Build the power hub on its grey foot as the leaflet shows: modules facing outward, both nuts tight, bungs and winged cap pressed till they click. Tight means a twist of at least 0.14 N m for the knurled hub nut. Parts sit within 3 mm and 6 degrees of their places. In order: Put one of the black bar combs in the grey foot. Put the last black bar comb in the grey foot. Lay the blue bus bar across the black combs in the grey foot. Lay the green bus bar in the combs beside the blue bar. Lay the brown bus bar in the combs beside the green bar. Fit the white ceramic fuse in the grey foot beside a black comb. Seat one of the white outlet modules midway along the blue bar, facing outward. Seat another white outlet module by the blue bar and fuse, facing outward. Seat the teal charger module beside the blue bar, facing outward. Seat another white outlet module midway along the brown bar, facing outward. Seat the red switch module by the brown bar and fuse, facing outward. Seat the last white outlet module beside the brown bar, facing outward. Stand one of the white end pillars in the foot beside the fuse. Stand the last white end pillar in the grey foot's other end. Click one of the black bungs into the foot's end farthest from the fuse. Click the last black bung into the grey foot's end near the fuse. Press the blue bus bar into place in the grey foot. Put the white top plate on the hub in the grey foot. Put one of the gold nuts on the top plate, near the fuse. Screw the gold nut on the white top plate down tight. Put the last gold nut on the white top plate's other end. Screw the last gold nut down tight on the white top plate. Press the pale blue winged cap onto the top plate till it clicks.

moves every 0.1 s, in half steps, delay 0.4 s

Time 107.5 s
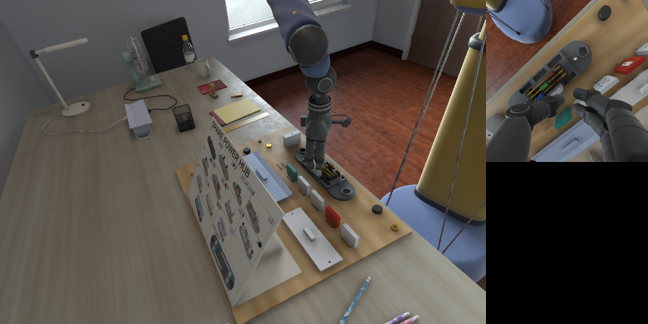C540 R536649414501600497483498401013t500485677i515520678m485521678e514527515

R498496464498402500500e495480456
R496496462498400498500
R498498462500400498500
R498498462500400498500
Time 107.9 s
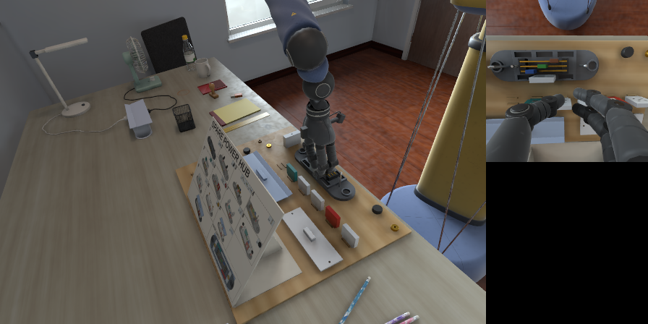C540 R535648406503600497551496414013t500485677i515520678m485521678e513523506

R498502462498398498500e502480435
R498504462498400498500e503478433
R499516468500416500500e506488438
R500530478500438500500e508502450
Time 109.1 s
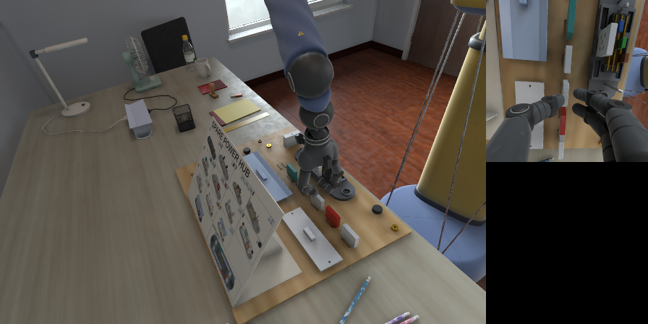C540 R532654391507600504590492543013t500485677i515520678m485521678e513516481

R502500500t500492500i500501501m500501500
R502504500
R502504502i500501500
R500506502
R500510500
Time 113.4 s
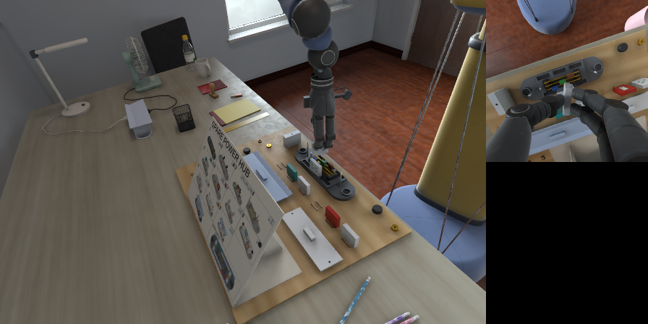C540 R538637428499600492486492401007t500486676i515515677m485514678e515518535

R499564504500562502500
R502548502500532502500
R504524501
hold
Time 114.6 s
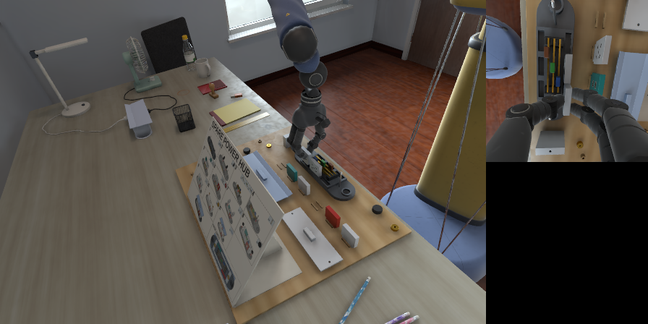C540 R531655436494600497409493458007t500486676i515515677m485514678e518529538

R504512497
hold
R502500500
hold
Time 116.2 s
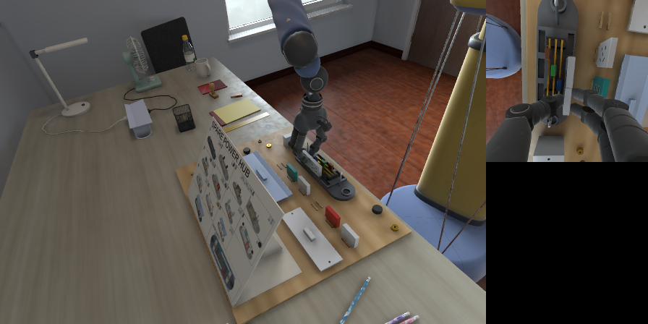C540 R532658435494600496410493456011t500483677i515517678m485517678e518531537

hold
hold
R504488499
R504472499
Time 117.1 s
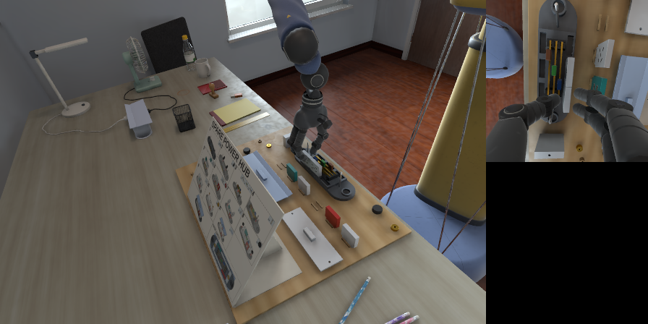C540 R532653435494600496410493456022t500477677i515522678m485521678e518529538

R464524467
R490526489
R500512500
R504500501
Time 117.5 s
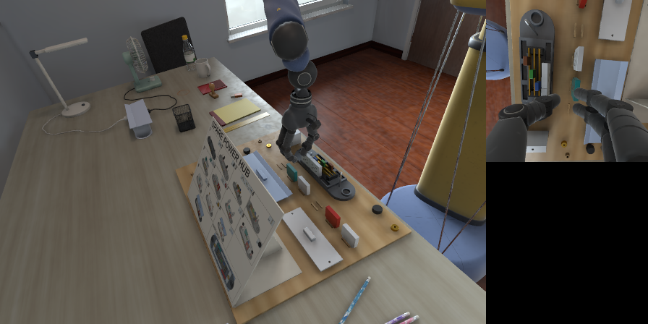C540 R519650425495600496410494458022t500477677i515522678m485522678e515527529

hold
hold
hold
hold
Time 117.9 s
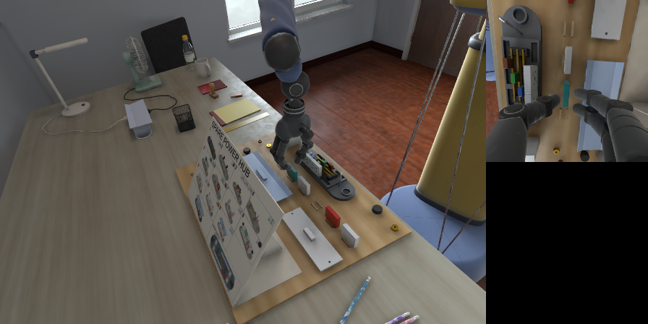C540 R518654423494600497409494458023t500477677i515522678m485522678e516528527

hold
R502510500
R502524500
R502530500
R500526500
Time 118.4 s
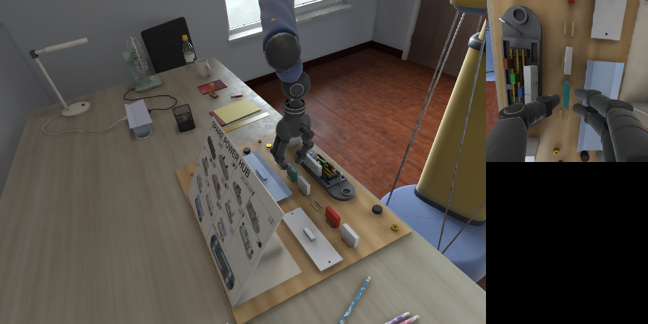C540 R518654423494600497410493458023t500477677i515522678m485522678e516529527

R502514500
hold
hold
hold
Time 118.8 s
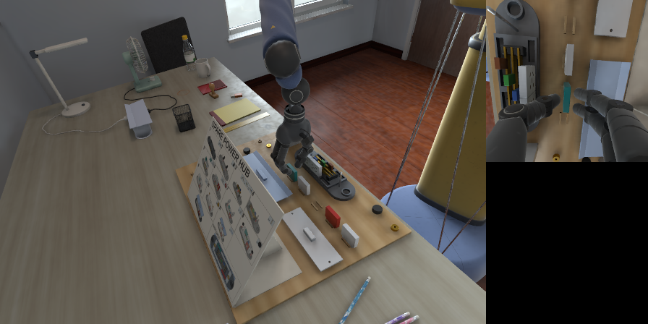C540 R517660423494600497409494458023t500477677i515522678m485522678e516532526

hold
R502498500t500506500i500496500m500495500
hold
Rt500506500i500496500m500495500
Rt500506500i500496500m500494500
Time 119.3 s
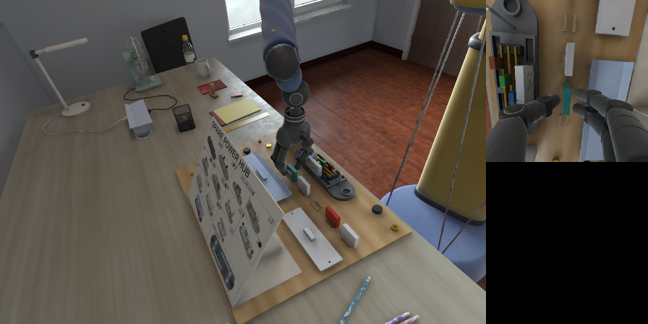C540 R518661423494600496410493458023t500477677i515522678m485522678e517532526

Rt500506500i500496500m500495500
Rt500500499i500495500m500499499
Rt500504498i500498499m500496498
Rt500510496i500495498m500492497
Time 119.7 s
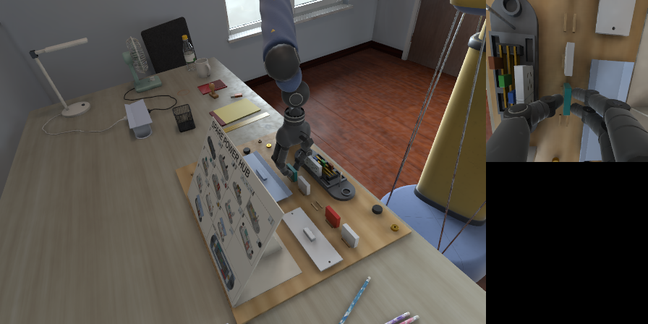C540 R517661423494600496410493458010t500484677i515517678m485516678e517532526

Rt500516493i500492496m500489496
Rt500516493i500490496m500489496
R504490499m500488496
R504478499
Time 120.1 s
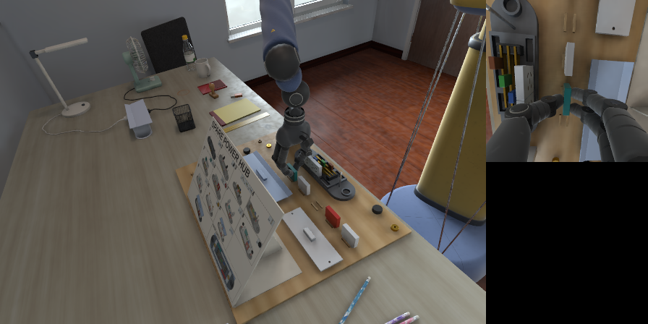C540 R517661423494600496410493458008t500485677i515516678m485515678e517532526

R508462497500480502500i500490496
R515448493500448502500e491466508
R524440488500420500500e488456504
R532440487500404500500e490460502
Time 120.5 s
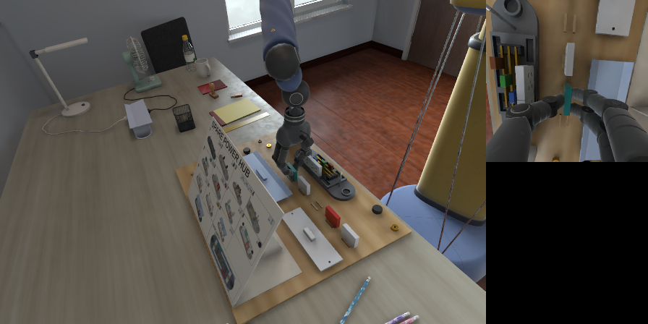C540 R518660423494600497409493458007t500486676i515515678m485514678e516532526

R538444484502394500500e489462496
R538446482502392500500e488460490
R539446479502392500500
R540444481502392500500
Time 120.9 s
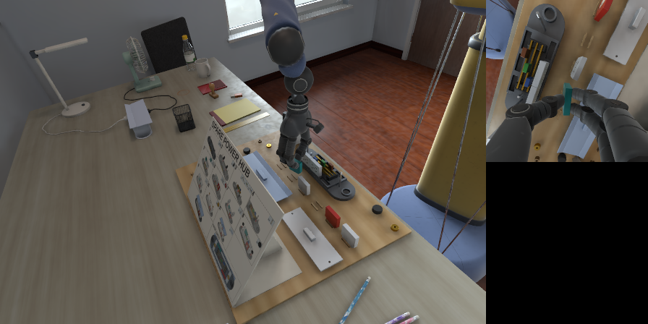C540 R522649421496600493442492419007t500486676i515515678m485514678e514524527

R543448481502390500500e490466475
R547452476500390500500e490466465
R549474476502392500500e491474457
R547504476502394500500e496496448
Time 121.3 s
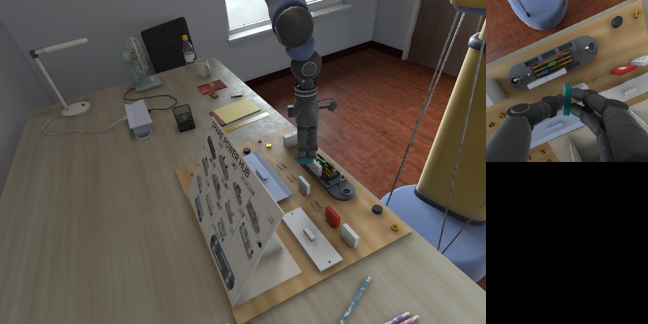C540 R529638418501600493515493401007t500486676i515515678m485514678e512516524

R539532479502394500500e498506448
R526550488502398500500e500512449
R515556492500400500500e501514457
R512560496500402500500e503518457
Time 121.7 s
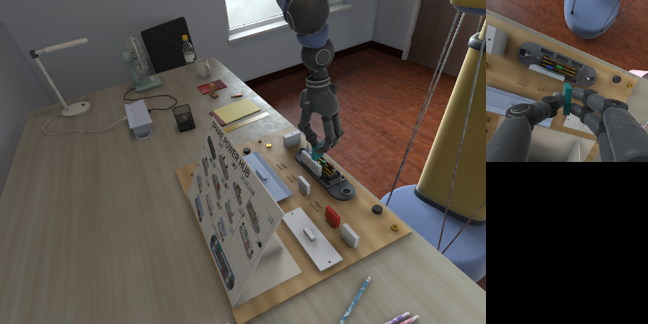C540 R539633413506600496581493441007t500486676i515515678m485514678e510511515

R508560499500408500500e503516459
R506554499500434502500e505520467
R504546499498462502500e505520481
R504524499
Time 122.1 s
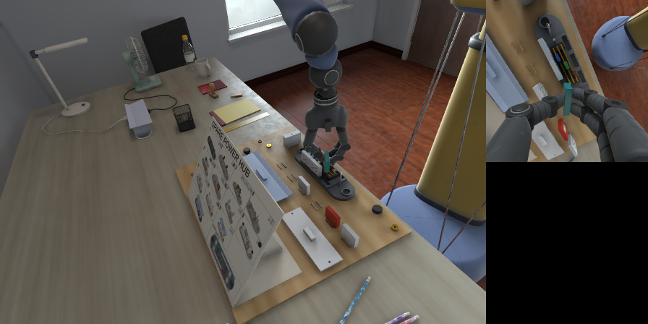C540 R542645411508600501599492510007t500486676i515515678m485514678e511513505

R502506500498496500500
hold
hold
hold
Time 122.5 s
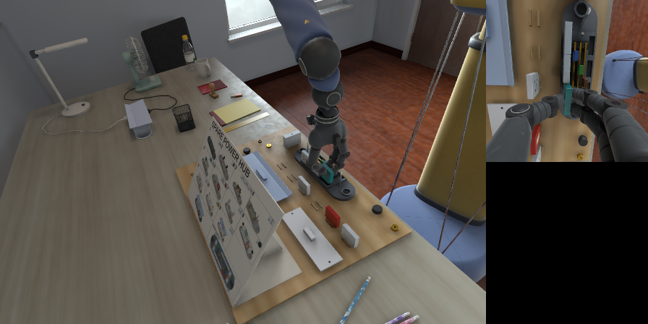C540 R543655411506600504591493541007t500486676i515515678m485514678e511516499

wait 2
R498502502
R496508503502498502500
R496512503
R502512500
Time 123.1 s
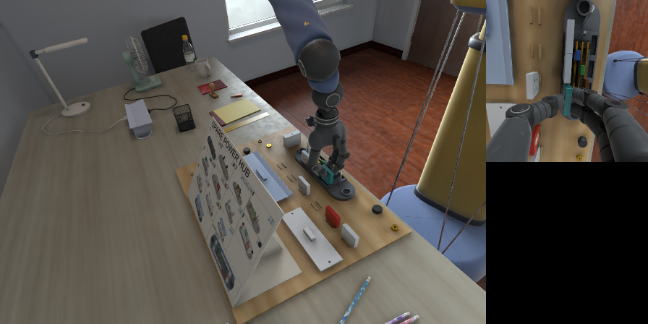C540 R543655411507600503591493542007t500486676i515515678m485514678e511517500

R502508502
hold
Rt500513495i500489496m500488495
hold
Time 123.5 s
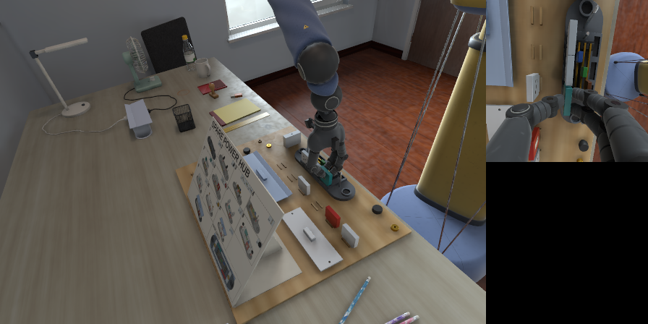C540 R542657411506600504590493542006t500486676i515515677m485514678e512517499

hold
hold
hold
R502500502
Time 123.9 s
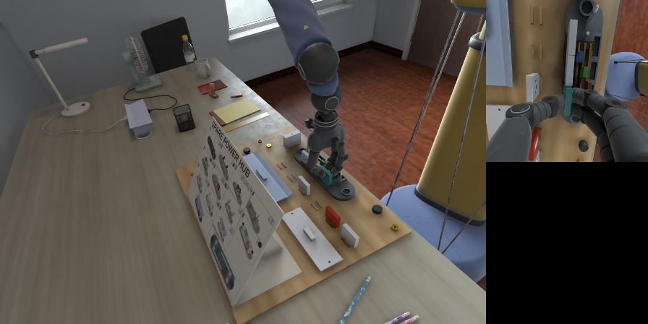C540 R542657411506600504590493542006t500486676i515515677m485514678e512518499

R502494502
R502488502
R502484502
R504486499
R504492499
hold
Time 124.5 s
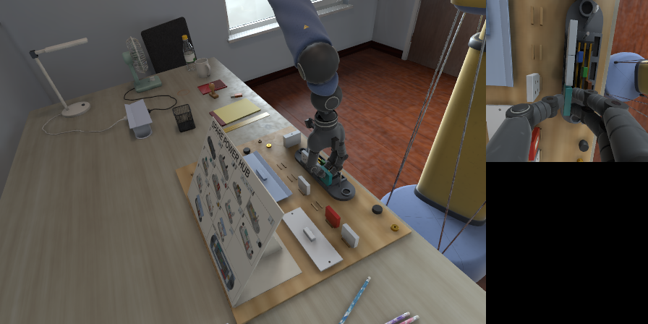C540 R542656411506600504590493542007t500486676i515515677m485514678e512517499

hold
hold
hold
hold
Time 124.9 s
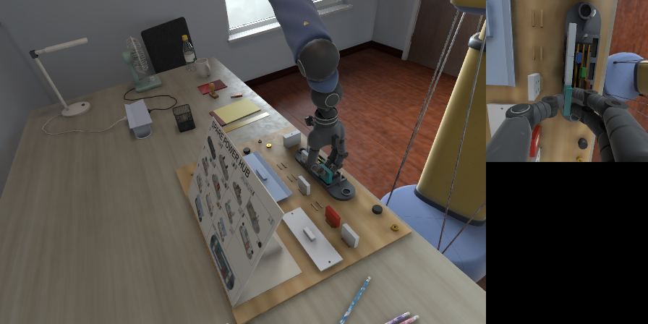C540 R542654412506600504590493542007t500486676i515515677m485514678e511516499

R504504501498500498500
R505510503495498497500
R503514504
R502514500
R502508498
hold
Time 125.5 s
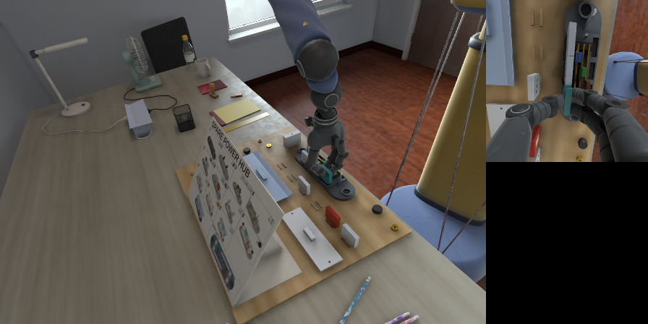C540 R542656412507600503590492543007t500486676i515515677m485514678e511517501

hold
hold
hold
hold
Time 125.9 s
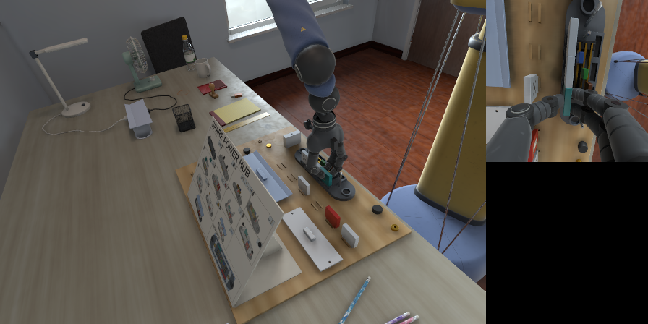C540 R542658412508600502590492543007t500486676i515515677m485514678e512519501

hold
Rt500507497i500495498m500494498
Rt500500499i500499500m500499500
Rt500498500i500501500m500501500
Rt500498500i500503500m500503500
Rt500497500i500504500m500504500
Rt500495500i500505500m500504500
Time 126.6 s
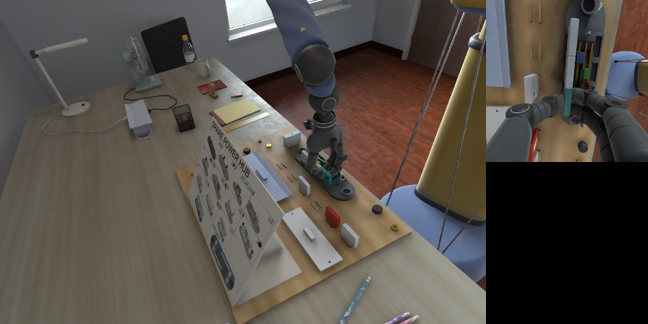C540 R542658412508600502590492543008t500485677i515515677m485515678e512519501

Ri500503501
Ri500501501
R502488500
R502472500
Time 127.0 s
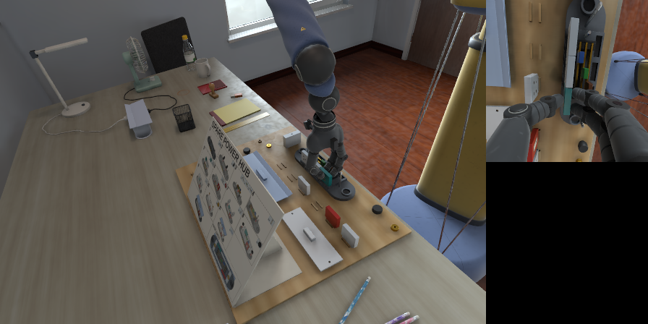C540 R542658412508600502590492543015t500481677i515519677m485518678e512519501

R489458496
R468454491502502500500
R441464485e495472493
R422484478502504502500e497480480
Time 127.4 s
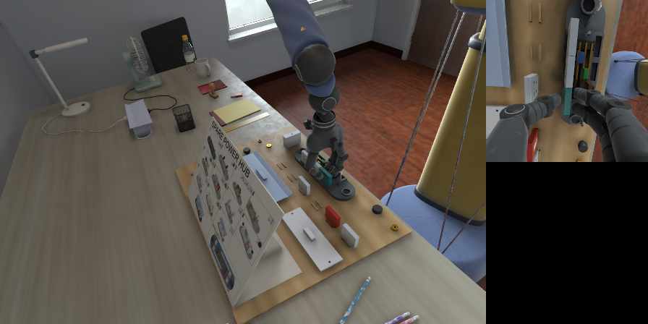C540 R542657412508600502590492543020t500478677i515521678m485520678e511517502

R428506479
R457524487
R487526496
R500514500500500502500
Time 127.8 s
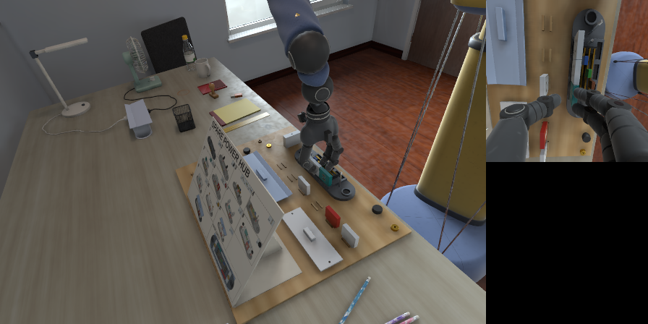C540 R533649410508600503590492542020t500478677i515521678m485520678e510512501

hold
hold
hold
hold
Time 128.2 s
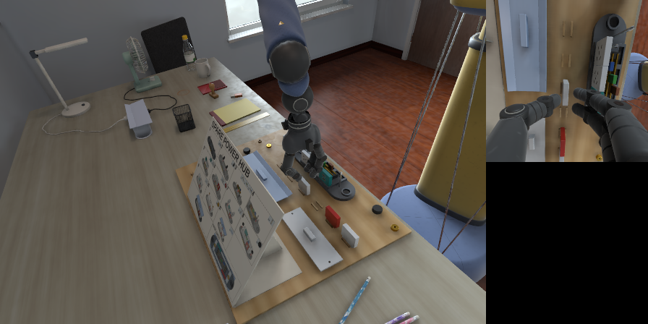C540 R525654407507600503591492541020t500478677i515521678m485520678e511514498

hold
hold
R504510499500498500500
R504522499
R504530499500498502500
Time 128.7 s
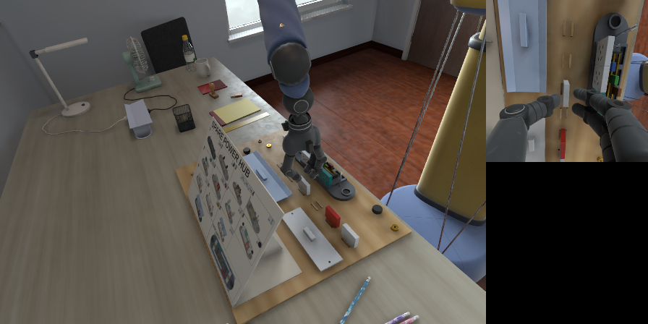C540 R524654407507600503591492541020t500478677i515521678m485520678e511514498

R504526499
R504516499
R502504500500500500500
hold
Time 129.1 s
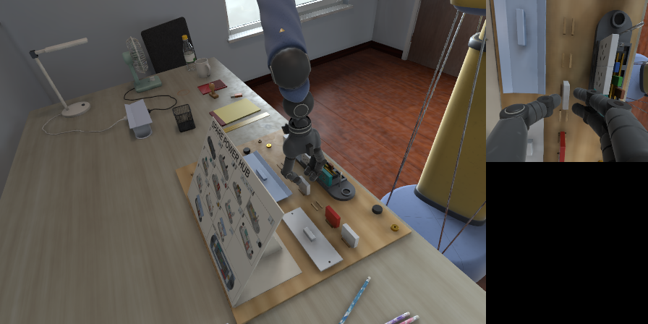C540 R525658407507600504590492542020t500478677i515521678m485520678e511517497

R504496501
hold
hold
hold
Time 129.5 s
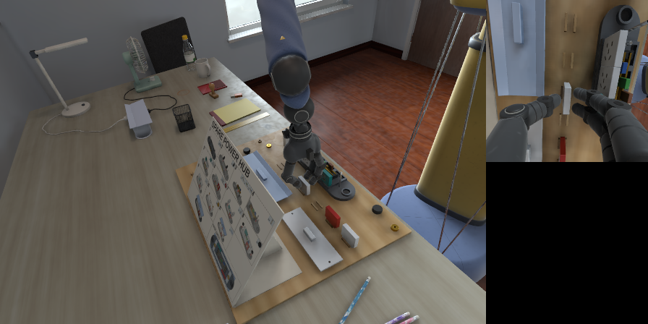C540 R525661407506600504590493542020t500478677i515521678m485520678e512518496

Rt500505500i500494500m500494500
hold
Rt500505500i500494500m500494500
Rt500505500i500494500m500494500
Rt500501500i500494500m500497500
Rt500506498i500496498m500495498
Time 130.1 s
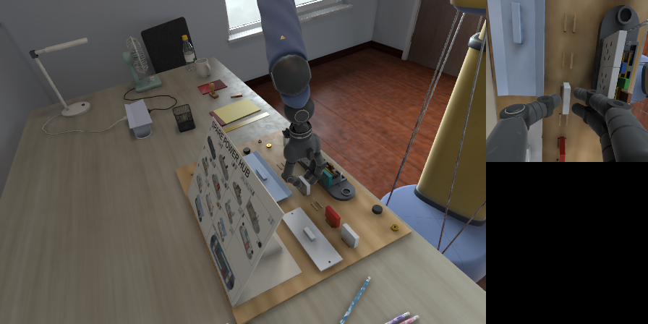C540 R525661407506600504590493542015t500480677i515518679m485517679e512518497

Rt500511495i500492496m500492496
Rt500516492i500490494m500489494
R502490500m500489495
R502478500t500515494i500489496
